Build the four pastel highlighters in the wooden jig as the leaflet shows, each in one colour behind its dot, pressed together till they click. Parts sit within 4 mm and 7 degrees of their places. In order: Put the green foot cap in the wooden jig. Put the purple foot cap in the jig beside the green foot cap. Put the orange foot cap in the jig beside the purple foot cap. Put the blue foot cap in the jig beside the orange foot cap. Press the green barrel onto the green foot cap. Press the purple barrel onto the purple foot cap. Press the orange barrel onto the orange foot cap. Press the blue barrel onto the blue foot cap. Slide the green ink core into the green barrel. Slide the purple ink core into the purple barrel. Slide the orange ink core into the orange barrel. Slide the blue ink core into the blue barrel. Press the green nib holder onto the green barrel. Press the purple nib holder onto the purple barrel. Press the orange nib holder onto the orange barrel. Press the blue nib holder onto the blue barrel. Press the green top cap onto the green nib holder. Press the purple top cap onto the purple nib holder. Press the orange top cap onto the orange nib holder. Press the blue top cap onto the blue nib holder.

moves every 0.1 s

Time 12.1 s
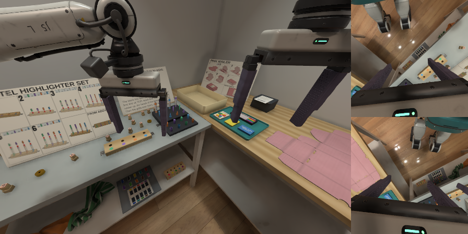C534 R549545303500600500400500510128e600491250 L470564315500600500400500509128e402510286 E506534

R500500500500500500460
R500500500500500500460 L493500500
R500500500500500500460 L482500501
L470500501
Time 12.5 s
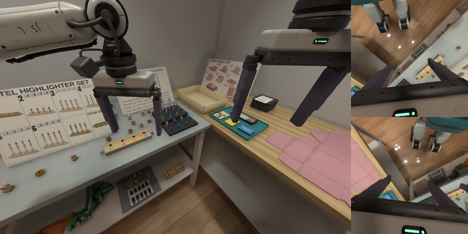C534 R549545303500600500400500510120e600491250 L465564315500600500400500509128e399510285 E506534

L460500500
R500500500500500500460 L455500499
R500500500500500500460 L454500497e468510477
R500500500500500500460 L455500494e470509475
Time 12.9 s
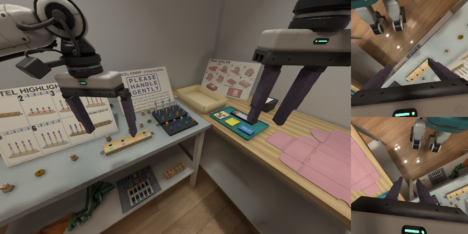C534 R549545303500600500400500510038e601491250 L445564314501600500400501509128e385515277 E506534

R500500500500500500478 L456500492
L461500492
L468500492
L476499494
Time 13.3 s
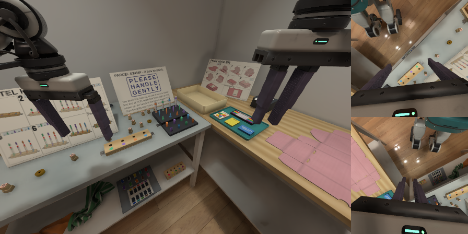C534 R549545303500600500400500510026e601491250 L429564311501600500400501509128e374521267 E506534

L483500495
L490500497
hold
L500500500
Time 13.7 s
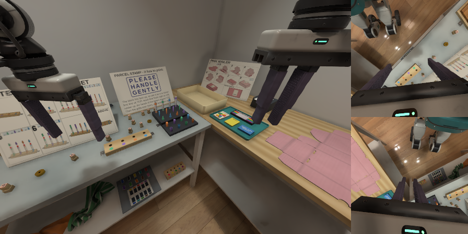C534 R549545303500600500400500510026e601491250 L425564310500600500400500509128e372523264 E506534

hold
hold
R500497500 L500498500
R500492500e500492500 L500492500e500490499
R500485500e500483500 L500484500e500482499
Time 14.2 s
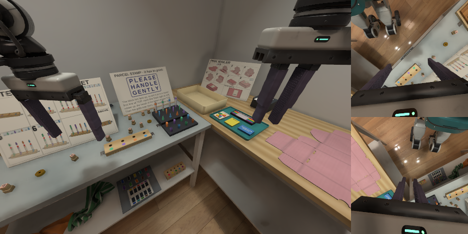C534 R549545303500600500400500510026e600491250 L425564309500600500400500509128e372522263 E506535

R500478499e500479500 L500478500e500478500
R500474500e499478500 L500475500e501477501
R500475500e499478500 L500475500e501478501
R500478500e499479500 L500477500e500479500
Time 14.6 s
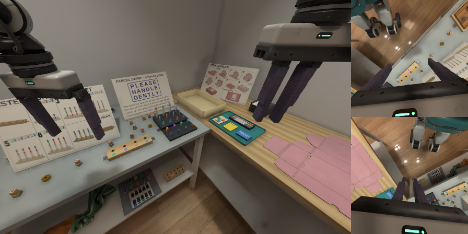C534 R549543303500600500400500510026e600491250 L425563310500600500400500509128e372522264 E506534

R500480500e500480500 L500481500e500480500
R500481500e500480500 L500481500e500480500
R500481500e500480500 L500480500e500480500
R500480500e500480500 L500480500e500480500
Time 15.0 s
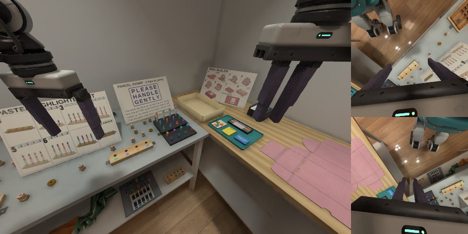C534 R549543303500600500400500510026e600491250 L425562310500600500400500509128e372522264 E506534

R500482500e501481500 L500483500e499481500
R500488500e502483500 L500489500e499484499
hold
hold
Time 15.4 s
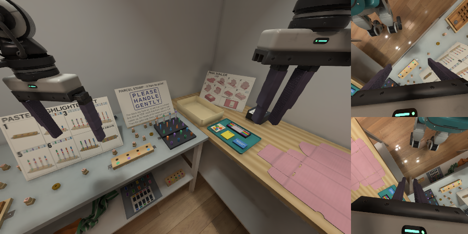C534 R549545303500600500400500510026e600491250 L425565310500600500400500509128e372523264 E506534

hold
L500498500
hold
B501500501
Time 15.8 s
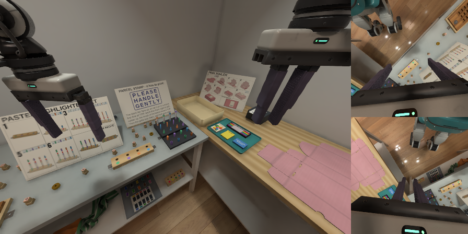C534 R549545303500600500400500510026e600491250 L425564309500600500400500509128e372522264 E506534

B504500507
B509500519
B515500532
L499501501 B522501543
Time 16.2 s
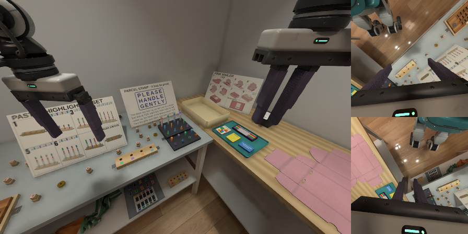C534 R549545303500600500400500510026e600491250 L425564310500600500400500509128e372522264 E506534

R499500501 L499501500 B527502552
B531502560
R499500501 L499500500 B534502567
R499500501 B536502572
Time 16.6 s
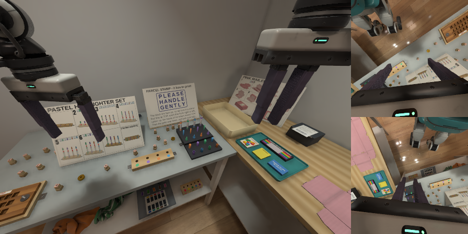C534 R549545303500600500400500510026e600491250 L425564309500600500400500509128e371523263 E506534

B537502574
B537503574
B535503572
B533502568
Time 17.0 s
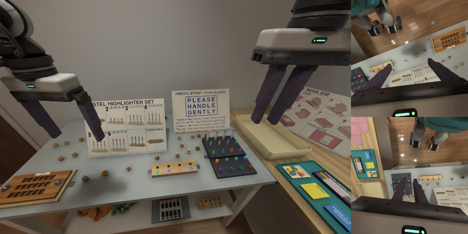C534 R549545304500600500400500510026e600491250 L425564309500600500400500509128e371523263 E506535

B531502562
B527501554
B522501544
B516501533
